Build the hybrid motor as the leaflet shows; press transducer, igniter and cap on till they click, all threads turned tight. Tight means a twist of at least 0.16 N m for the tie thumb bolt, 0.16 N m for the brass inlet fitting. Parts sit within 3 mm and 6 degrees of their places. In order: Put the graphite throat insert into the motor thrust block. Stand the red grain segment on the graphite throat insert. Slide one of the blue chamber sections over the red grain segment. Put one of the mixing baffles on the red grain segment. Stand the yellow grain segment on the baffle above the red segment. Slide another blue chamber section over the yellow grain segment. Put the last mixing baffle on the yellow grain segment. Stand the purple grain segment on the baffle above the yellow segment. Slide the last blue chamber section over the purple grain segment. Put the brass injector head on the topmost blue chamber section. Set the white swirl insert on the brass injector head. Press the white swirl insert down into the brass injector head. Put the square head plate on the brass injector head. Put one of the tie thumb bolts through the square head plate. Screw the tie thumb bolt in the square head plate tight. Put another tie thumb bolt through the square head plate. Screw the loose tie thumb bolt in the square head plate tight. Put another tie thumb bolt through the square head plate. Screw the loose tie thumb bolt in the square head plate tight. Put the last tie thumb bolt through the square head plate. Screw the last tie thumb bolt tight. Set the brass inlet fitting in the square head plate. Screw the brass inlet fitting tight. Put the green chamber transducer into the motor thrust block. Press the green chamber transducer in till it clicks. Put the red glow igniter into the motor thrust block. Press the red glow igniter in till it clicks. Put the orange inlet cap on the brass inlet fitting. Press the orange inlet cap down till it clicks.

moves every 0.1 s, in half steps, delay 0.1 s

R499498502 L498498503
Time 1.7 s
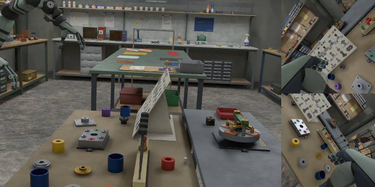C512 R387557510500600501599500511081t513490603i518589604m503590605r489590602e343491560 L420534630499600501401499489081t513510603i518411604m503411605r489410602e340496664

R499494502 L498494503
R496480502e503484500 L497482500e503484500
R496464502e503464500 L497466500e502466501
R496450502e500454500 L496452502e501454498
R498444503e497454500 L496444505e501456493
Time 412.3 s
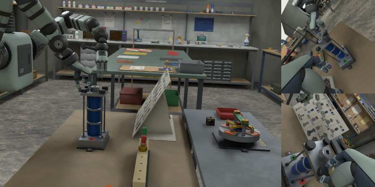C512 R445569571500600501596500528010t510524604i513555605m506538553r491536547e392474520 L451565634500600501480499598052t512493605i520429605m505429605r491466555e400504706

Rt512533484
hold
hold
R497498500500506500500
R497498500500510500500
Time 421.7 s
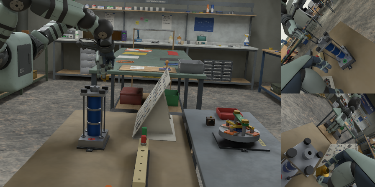C512 R465554567501600500512500599012t513522604i514555605m505538553r492536547e403486509 L451565634500600501480499598052t512493605i520429605m505429605r491466555e400504706

R455526544502468501500
R474534523502470501500
R488530508500474500500
R497516500500484500500
hold
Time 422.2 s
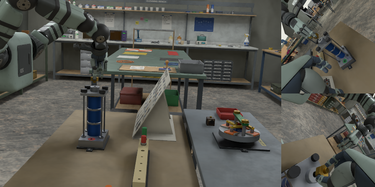C512 R454559579501600500481500598012t515522604i514555605m505538553r492537547e407486514 L451565634499600501480499598052t512493605i520429605m505429605r491466555e400504706

hold
R496498499
hold
R498500499
R500504500501500498500
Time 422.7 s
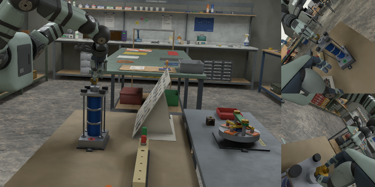C512 R454559579501600500479500598012t515522604i514555605m505538553r492537547e407487514 L451565634500600501480499598052t512493605i520429605m505429605r491466555e400504706

R500506500
R498504499503500500500
R498506499
R497508498
R497508498
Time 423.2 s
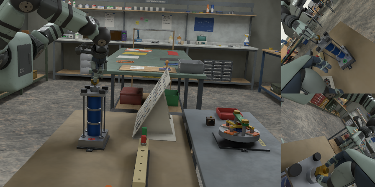C512 R455561579501600502479498598012t515522604i514555605m505538553r492537547e408488514 L451565634500600501480499598052t512493605i520429605m505429605r491466555e400504706

R498506499
R497506500
hold
R498502499
R498498499
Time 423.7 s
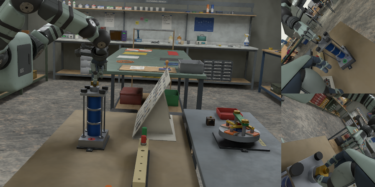C512 R454563579501600502479498598013t515521604i514555605m505538553r492537547e409488514 L451565634500600501480499598052t512493605i520429605m505429605r491466555e400504706

hold
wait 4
R498500499500546500500
R498502499500590500500
R497502498500610500500
R497502498498612499500
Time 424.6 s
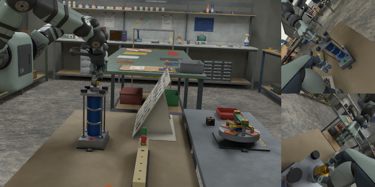C512 R455563579501600501510498599013t515521604i515555605m505538553r492537547e404487510 L451565634499600501480499598052t512493605i520429605m505429605r491466555e400504706

R498502499498612499500
R498502499500612500500
R498502499501612498500
R498502499500612500500e489456624
R498502499500612500500
